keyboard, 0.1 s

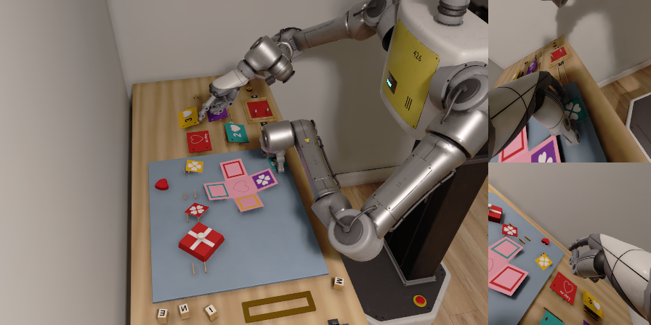R -73 787 1066, -18 98 -6, -93 -19 -32, 0, tips 27 85 102, 31 119 131, 6 44 70, -11 41 63. L 104 932 1011, 14 99 3, 27 -1 -96, 26, tips 15 -19 120, 18 -75 122, 7 -48 69, -11 -45 61. Base. Camera 942, 0 68 73, 100 0 0

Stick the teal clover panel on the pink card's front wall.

L> r3 x16
